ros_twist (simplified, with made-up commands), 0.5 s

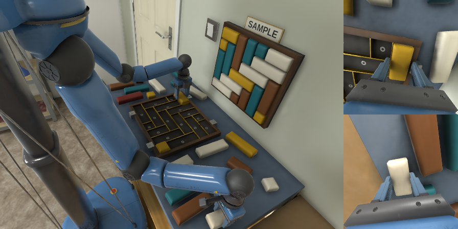R 407 -523 32, 0 0 -100, 11 99 0, 48. L 613 141 45, 0 0 -100, 100 1 0, 58. Base. Camera 99 -677 741, 36 66 -66, 89 -45 4

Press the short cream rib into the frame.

right_twist: {linear: {x: 0.000, y: 0.000, z: 0.000}, angular: {x: 0.00, y: 0.00, z: 0.00}}
right_gripper: {position: 0.038}
left_twist: {linear: {x: 0.000, y: 0.000, z: 0.000}, angular: {x: 0.00, y: 0.00, z: 0.00}}
left_gripper: {position: 0.058}
cmd_vel: {linear: {x: 0.000, y: 0.000}, angular: {z: 0.000}}
